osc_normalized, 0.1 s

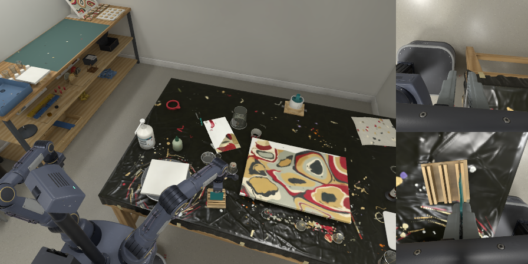R 436 -481 173, 0 0 -100, -98 -22 0, 2. L 290 362 222, 0 0 -100, 100 -3 0, 16. Base. Camera -299 -583 1441, 65 18 -74, 26 -96 -1

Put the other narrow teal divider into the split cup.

[-0.038, 0.073, 0.145, -0.001, -0.001, -0.037, 1.00, 0.000, 0.000, 0.000, 0.000, 0.000, 0.000, 0.71, 0.000, 0.000, 0.000]
